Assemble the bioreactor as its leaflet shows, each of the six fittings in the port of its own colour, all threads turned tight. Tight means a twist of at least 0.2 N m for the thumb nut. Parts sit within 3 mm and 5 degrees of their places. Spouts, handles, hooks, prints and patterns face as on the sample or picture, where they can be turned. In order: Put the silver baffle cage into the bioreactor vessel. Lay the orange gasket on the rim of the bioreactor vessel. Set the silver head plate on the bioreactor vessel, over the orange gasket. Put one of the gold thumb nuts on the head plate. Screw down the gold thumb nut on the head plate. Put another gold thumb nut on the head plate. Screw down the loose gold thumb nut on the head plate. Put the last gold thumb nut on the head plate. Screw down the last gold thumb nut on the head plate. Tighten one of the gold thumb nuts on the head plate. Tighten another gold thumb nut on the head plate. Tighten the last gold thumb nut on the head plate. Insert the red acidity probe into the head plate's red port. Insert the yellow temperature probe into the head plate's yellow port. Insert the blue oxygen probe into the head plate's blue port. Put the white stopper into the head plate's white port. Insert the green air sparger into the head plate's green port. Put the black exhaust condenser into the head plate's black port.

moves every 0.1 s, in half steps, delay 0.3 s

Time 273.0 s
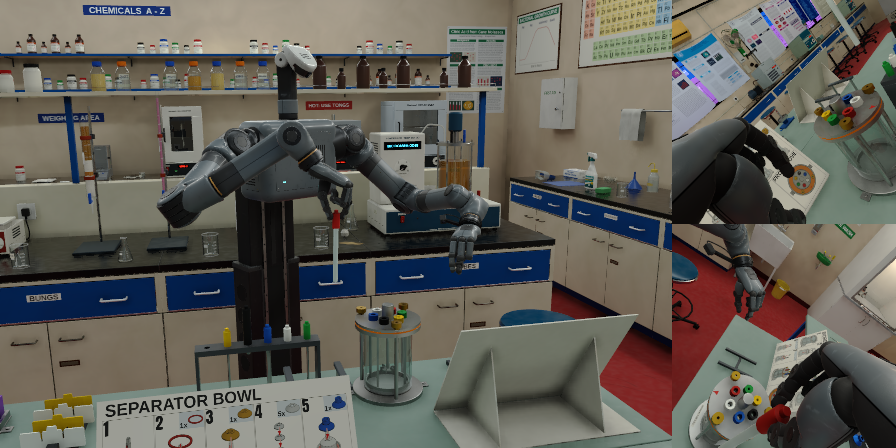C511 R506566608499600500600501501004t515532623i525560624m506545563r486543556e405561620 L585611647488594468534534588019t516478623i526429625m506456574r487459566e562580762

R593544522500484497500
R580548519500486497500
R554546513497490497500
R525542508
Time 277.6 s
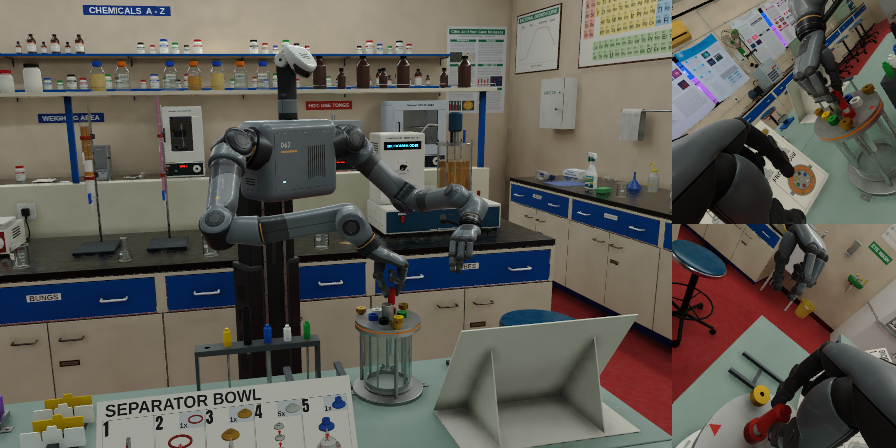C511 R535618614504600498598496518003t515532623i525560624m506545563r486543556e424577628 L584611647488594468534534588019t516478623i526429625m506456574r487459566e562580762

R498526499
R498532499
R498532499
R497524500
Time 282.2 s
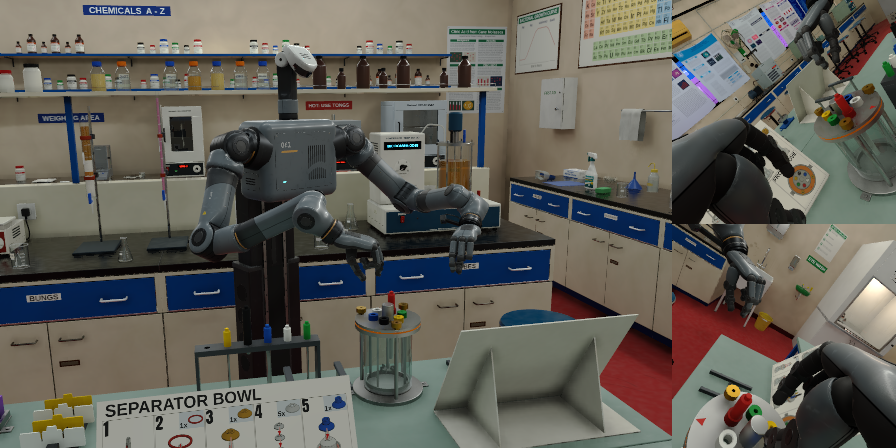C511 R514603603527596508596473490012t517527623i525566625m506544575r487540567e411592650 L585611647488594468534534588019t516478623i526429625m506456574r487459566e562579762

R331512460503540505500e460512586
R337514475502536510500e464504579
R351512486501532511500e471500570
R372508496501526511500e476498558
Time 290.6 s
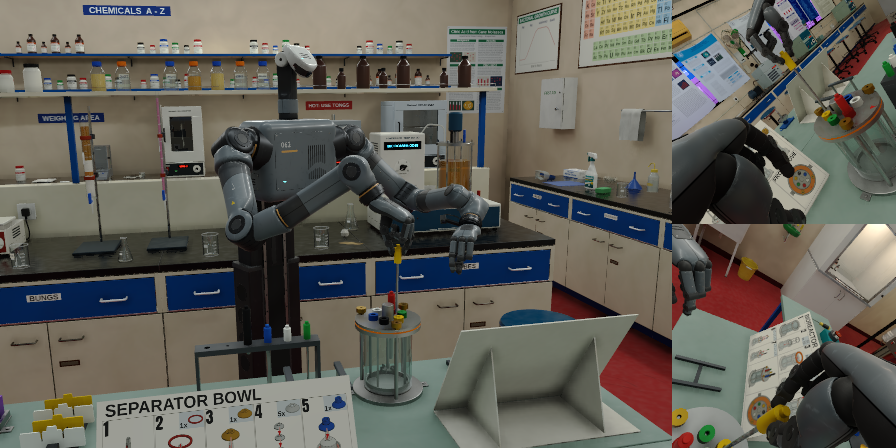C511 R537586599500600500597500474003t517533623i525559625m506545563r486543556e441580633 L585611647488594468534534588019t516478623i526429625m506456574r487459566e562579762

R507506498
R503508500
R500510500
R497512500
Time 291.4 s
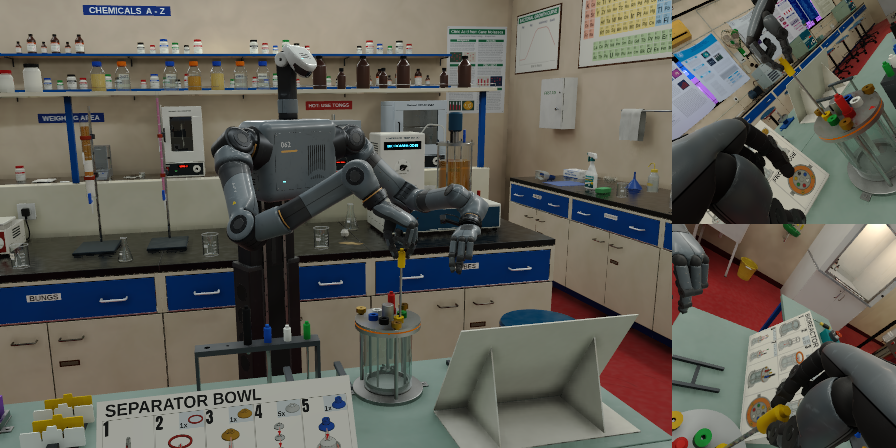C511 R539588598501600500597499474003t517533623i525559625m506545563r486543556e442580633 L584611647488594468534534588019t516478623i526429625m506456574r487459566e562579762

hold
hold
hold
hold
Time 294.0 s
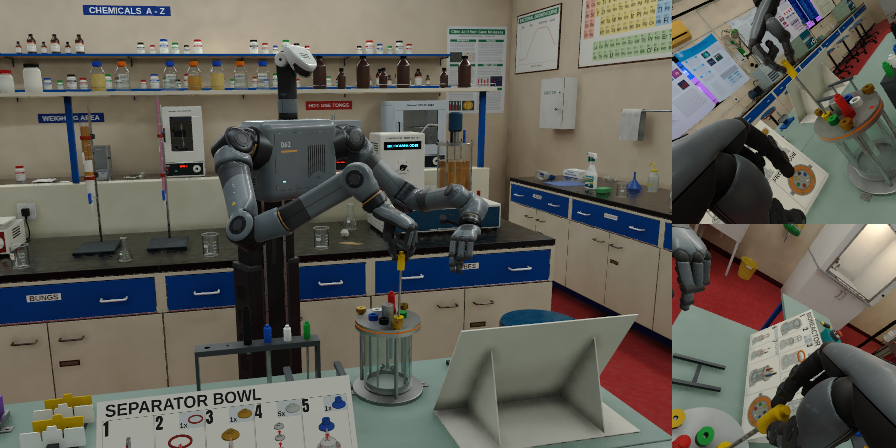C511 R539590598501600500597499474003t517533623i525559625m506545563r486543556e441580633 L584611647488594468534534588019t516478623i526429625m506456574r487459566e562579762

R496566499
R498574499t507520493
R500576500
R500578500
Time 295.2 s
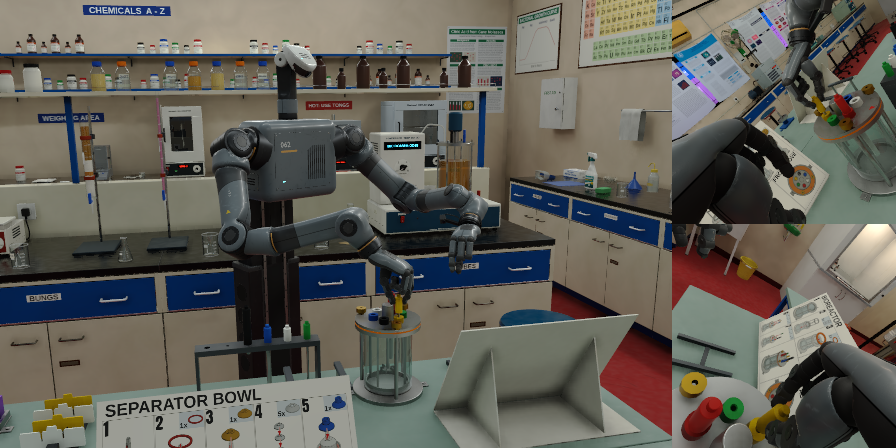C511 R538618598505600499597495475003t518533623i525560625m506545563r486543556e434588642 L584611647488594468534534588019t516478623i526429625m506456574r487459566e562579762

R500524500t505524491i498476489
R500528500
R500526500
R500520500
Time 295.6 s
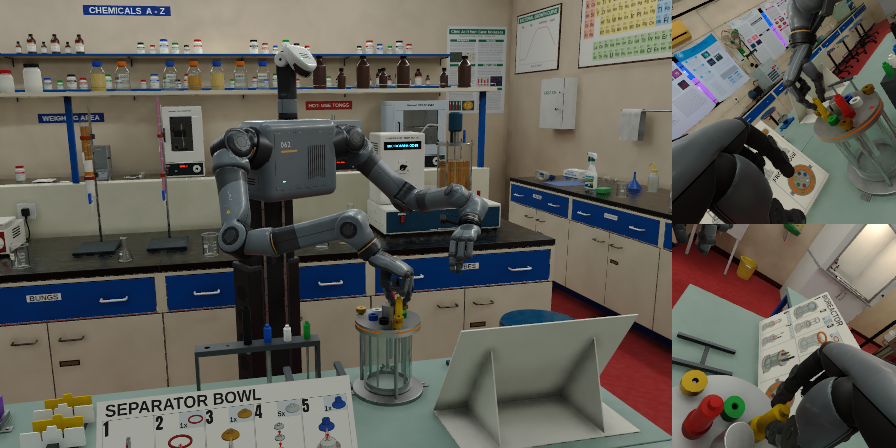C511 R538620598504600498597495475003t518533623i525560625m506545563r486543556e434589642 L584611647488594468534534588019t516478623i526429625m506456574r487459566e562579762

hold
hold
R498506499
R498496499500500500500
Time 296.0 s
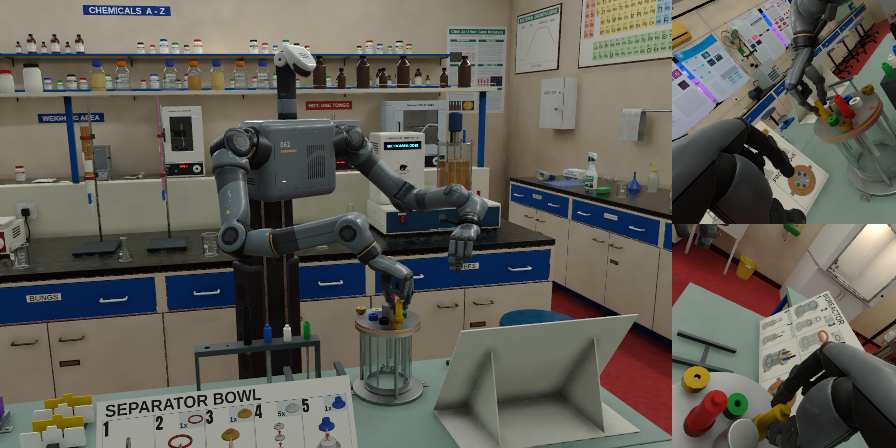C511 R538621598505600498597495475003t518533623i525560625m506545563r486543556e433589642 L584611647488594468534534588019t516478623i526429625m506456574r487459566e562579762

R500494500
R500496500
hold
hold
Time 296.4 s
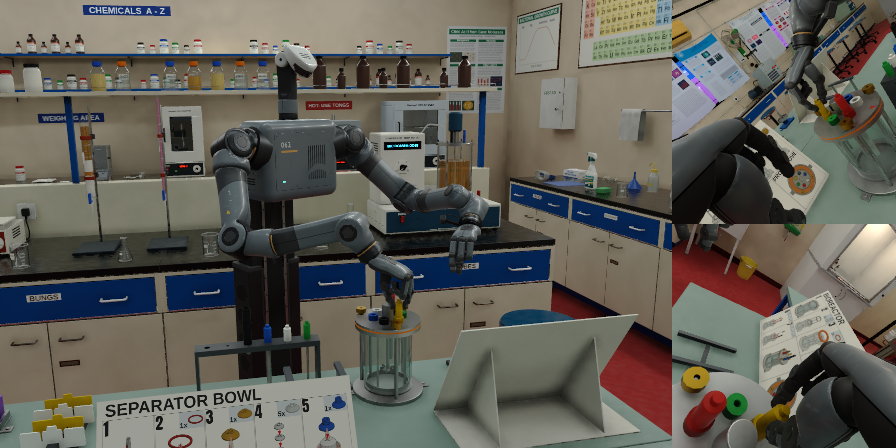C511 R538621598505600498597495475003t518533623i525560625m506545563r486543556e433589642 L585611647488594468534534588019t516478623i526429625m506456574r487459566e562579762

Rt504518494i499481492
R500498500t501506498i499494498
Rt500499500i500501500
R500500500t500499500i500501500
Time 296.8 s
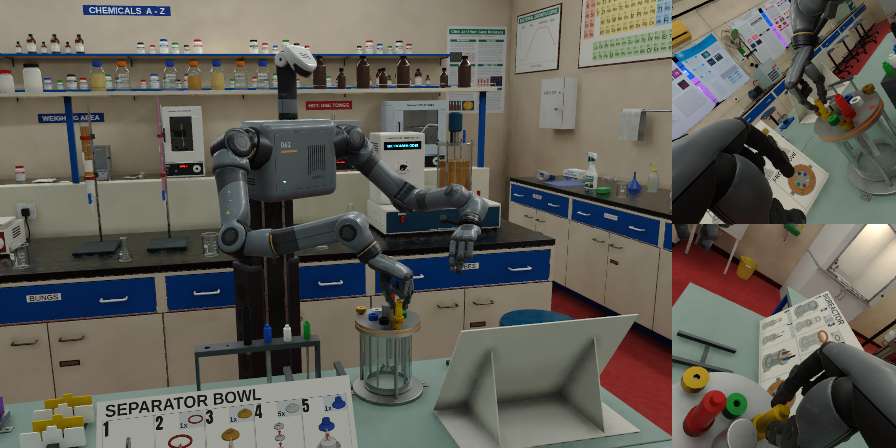C511 R538621598505600498597495475003t518533623i525560625m506545563r486543556e433589642 L585611647488594468534534588019t516478623i526429625m506456574r487459566e562579762

Rt500499500i500502500
Rt500498500i500502500
Rt500497500i500503500
Rt501497500
Rt500499500m500499504r500499503
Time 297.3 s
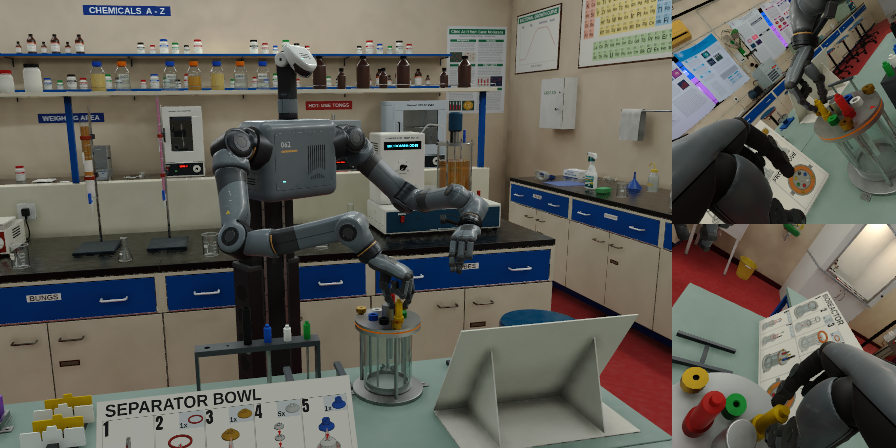C511 R538620598505600498597495475008t517530623i525563625m506545563r486543556e433589642 L585611647488594468534534588019t516478623i526429625m506456574r487459566e562579762

Rm500500506r500499505
R499496502t499500500m500500506r500499505
R499480502m500500506r500499505
R497462500m500499505r500499505
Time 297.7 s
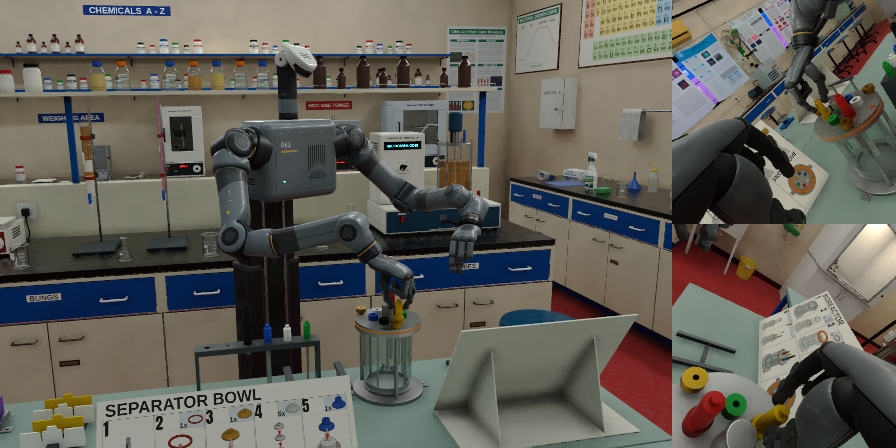C511 R538621598505600498597495475010t517528623i525565625m506544567r487542559e433589642 L585611647488594468534534588019t516478623i526429625m506456574r487459566e562579762

R486458499501502493500m500499504r500499504
R467464499503504487500t500497500i500503500r500499503
R436476499505506478500t500495500i500505500
R412486497507508472500t500496500
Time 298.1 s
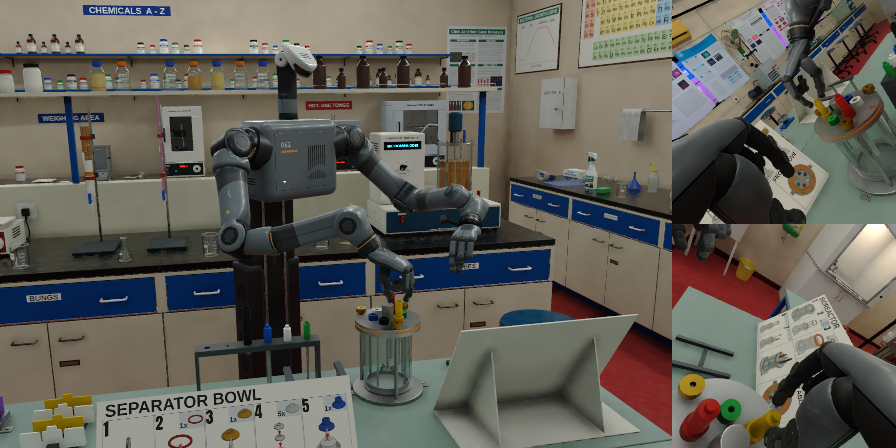C511 R537614598507600498596493474010t517528623i525565625m506544574r487541565e432588642 L585611647488594468534534588019t516478623i526429625m506456574r487459566e562579762

R395498499509512471500
R389504499507514472500
R391510501503516477500e407512582
R393516500503518484500e420504582
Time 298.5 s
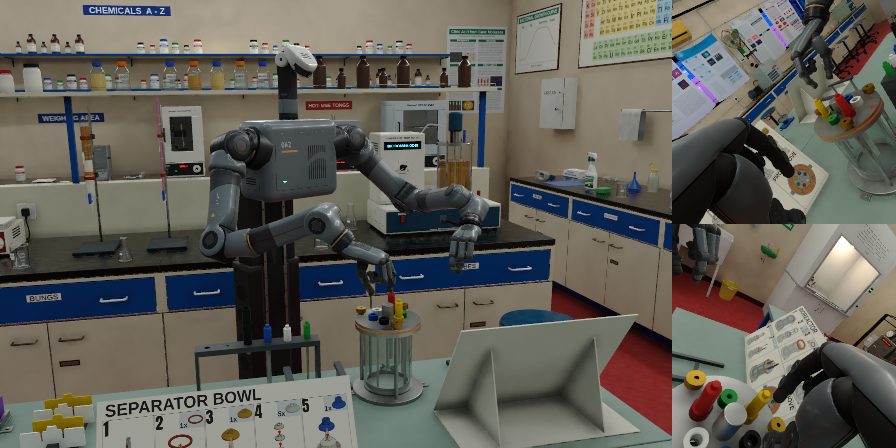C511 R520611598525597501592476467017t517523623i526570625m506544574r487540566e414593651 L584611647488594468534534588019t516478623i526429625m506456574r487459566e562579762

R396520500502518494500
R398520499502518501500
R399522500502518510500
R401526501502518517500
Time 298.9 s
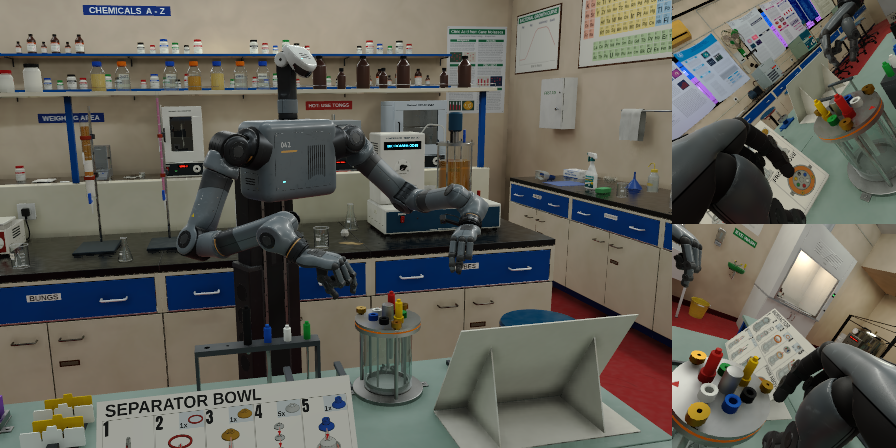C511 R497613598537593499583466456017t517523623i526570625m506544574r487540566e395594668 L585611647488594468534534588019t516478623i526429625m506456574r487459566e562579762

R403528501502516525500
R405532499504516529500
R412538497505514532500
R422542498506512534500e483490512
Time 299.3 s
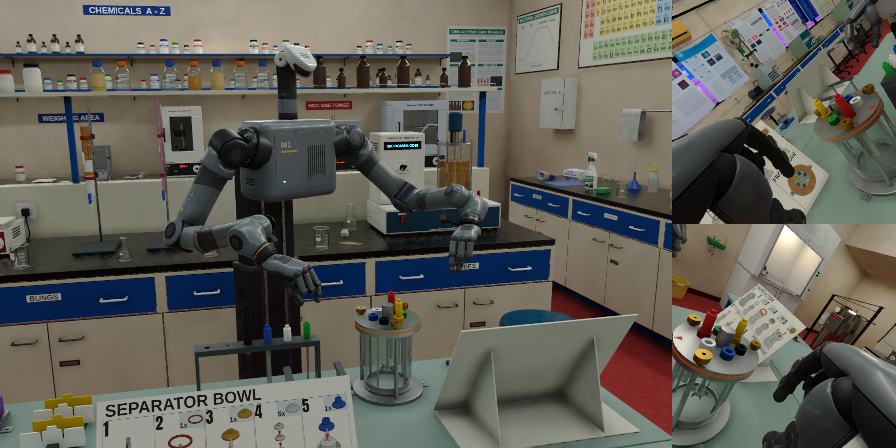C511 R475619598526596496580476445017t517523623i526570625m506544574r487540566e384590678 L584611647488594468534534588019t516478623i526429625m506456574r487459566e562579762

R440544497506508528500e492496506
R462548499505504519500
R483546499501502511500
R497538500
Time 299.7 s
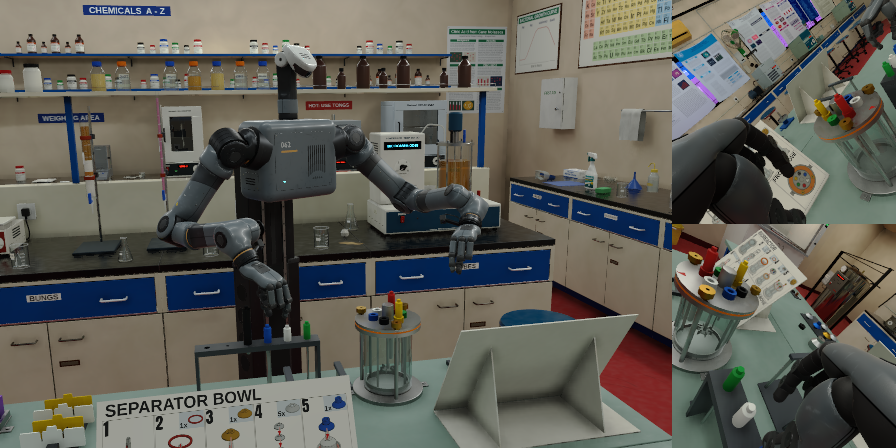C511 R457627598504600498578496437017t517523623i526570625m506544574r487540566e380588682 L584611647488594468534534588019t516478623i526429625m506456574r487459566e562579762

R502522501
hold
R500500500
R500500500
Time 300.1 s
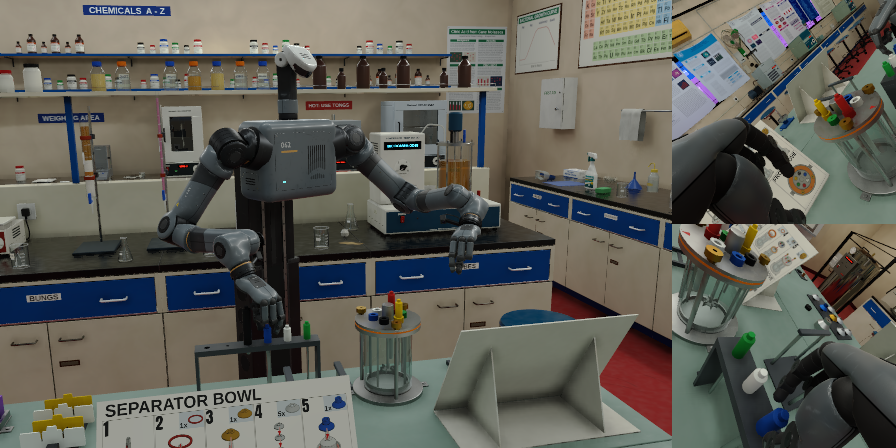C511 R455635598499600499577500436017t517523623i526570625m506544574r487540566e381588682 L585611647488594468534534588019t516478623i526429625m506456574r487459566e562579762

Rt500503500i500497500
R498500499i499496499
R495500496t500509499i499491498m500500498r500500498
Rt500504500i500496500m500500501r500500501
Rt500503501i500498501m500500501r500500501
Rt500502501i500498501
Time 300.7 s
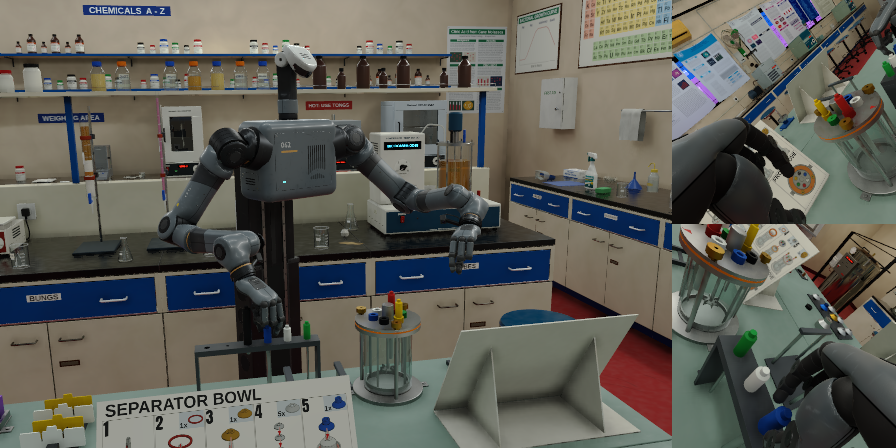C511 R455635598499600499577500436013t517526623i525567625m506544574r487540566e380588682 L585611647488594468534534588019t516478623i526429625m506456574r487459566e562579762

Rt500504500i499496500
Rt500506500i499494500
Rt501507498i500494498r500500499
Rt502514496i499487495m500500497r500500497
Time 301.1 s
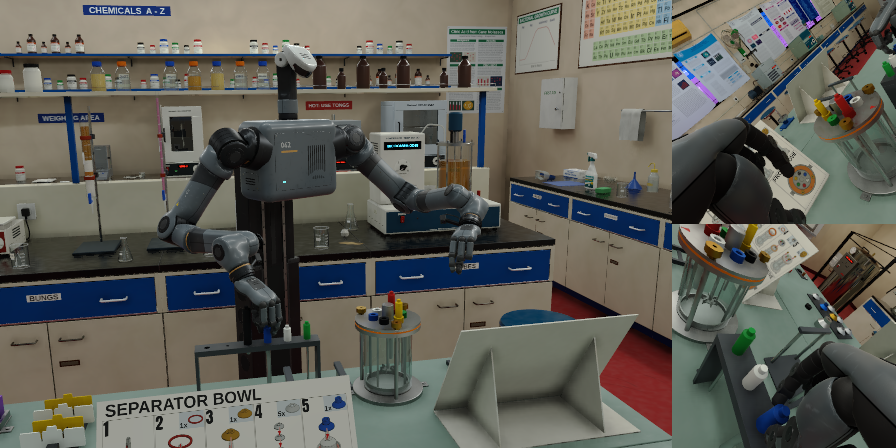C511 R454635597499600499577500436006t517530624i525563625m506544575r487540567e380588682 L584611647488594468534534588019t516478623i526429625m506456574r487459566e562579762

Rt503521492i498480491
Rm500500497r500500497
R500500500t504521492i498479491m500500497r500500497
Rm500500497r500500497
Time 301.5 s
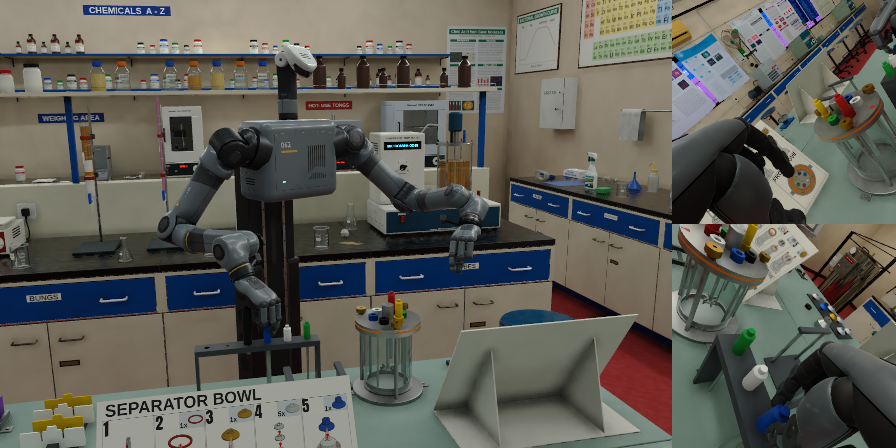C511 R454635597499600499577500436003t516532624i525561625m506544573r487540565e380588682 L585611647488594468534534588019t516478623i526429625m506456574r487459566e562579762

Rt506520493m500500497r500500497
hold
Rt507520493m500500497r500500497
R500496500
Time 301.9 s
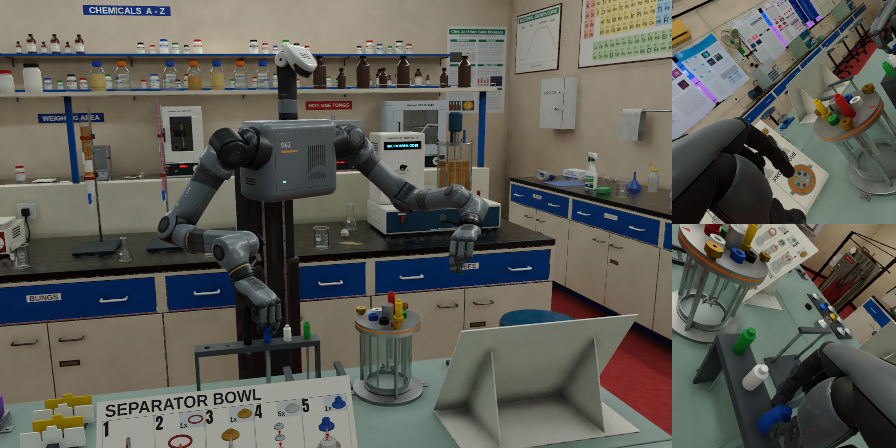C511 R454636597499600499577500436002t514534623i525561625m506544570r487540561e380588682 L585611647488594468534534588019t516478623i526429625m506456574r487459566e562579762

R500476500
R500450500m500500497r500501499
R500422500
R500402500
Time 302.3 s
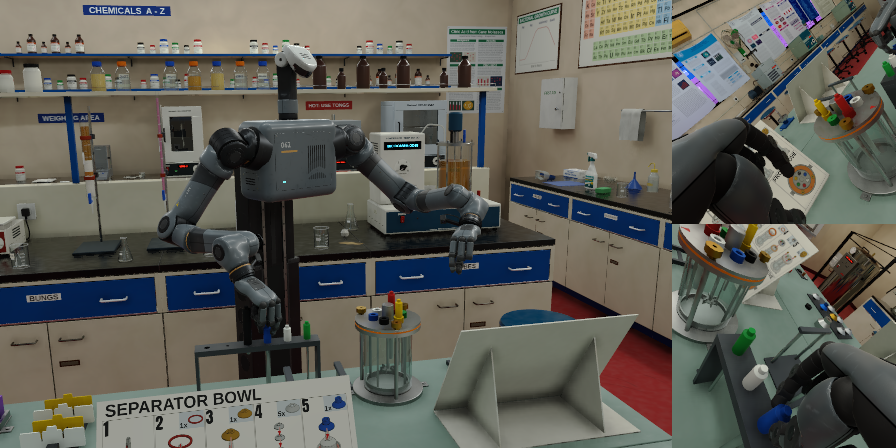C511 R454635597499600499577500436002t514533623i525561625m506544567r487540558e380588682 L585611647488594468534534588019t516478623i526429625m506456574r487459566e562579762

R500392500m500501499r500501499
R500394500
R501410498
R506430492
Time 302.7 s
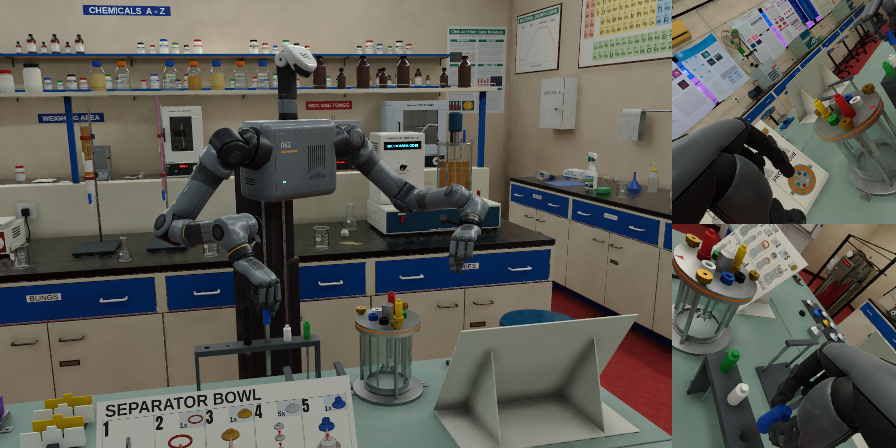C511 R455617597500600499577499436002t515533623i525561625m506544564r487541557e377585677 L585611647488594468534534588019t516478623i526429625m506456574r487459566e562579762

R526450475
R548460457502502501500
R567462447t507520493r500501500
R581456445500502500500
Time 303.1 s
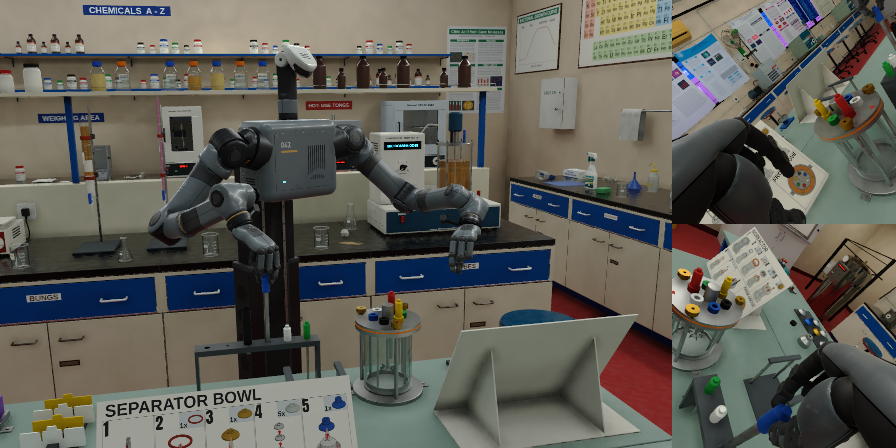C511 R456599596500600499577499436003t515533623i525561625m506545563r487542557e378584667 L584611647488594468534534588019t516478623i526429625m506456574r487459566e562579762

R588450456498504499500e572492409
R591448468498504499500e577488419
R592448482500504500500
R595448495
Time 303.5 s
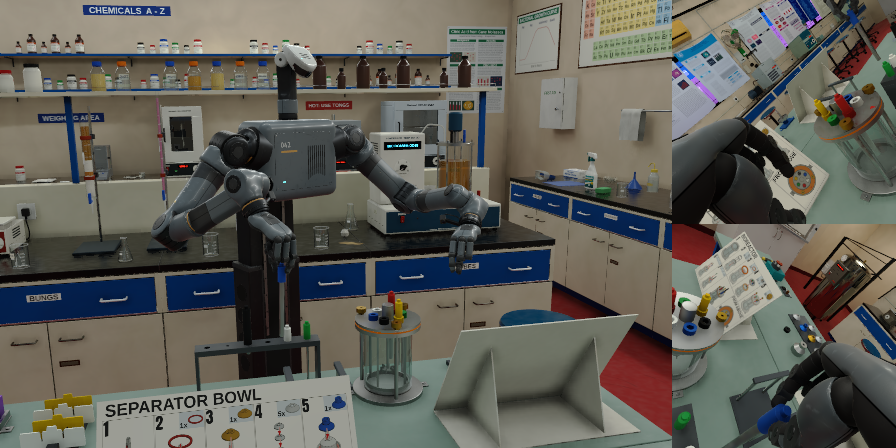C511 R471590585499600500576500435003t515533623i525561625m506545563r486543557e391582646 L585611647488594468534534588019t516478623i526429625m506456574r487459566e562579762

R598450510498504499500
R596456525
R594464543498504499500t507521493
R587472558
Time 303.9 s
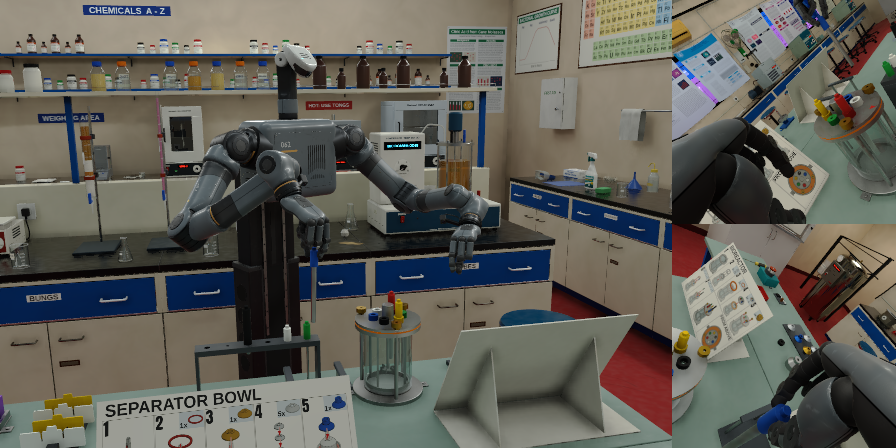C511 R491579582499600500574501433003t515533623i525561625m506545563r486543557e408578632 L584611647488594468534534588019t516478623i526429625m506456574r487459566e562579762

R579486570500502497500
R570502576501502498500
R552522566501502498500
R533540551
